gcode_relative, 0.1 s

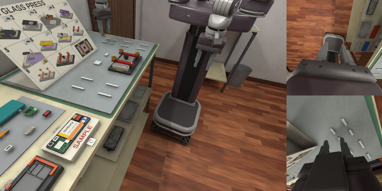R 277 -563 929, 1 0 -100, -94 35 -1, 39. L 411 53 947, -1 -1 -100, 0 -100 1, 40. Base. Camera 1017 42 1253, -68 -28 -68, -43 90 6

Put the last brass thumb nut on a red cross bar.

T1 G91 G1 X-19.9 Y-19.8 Z-1.1 A-0.1 B0.1 C7.0 S38.6
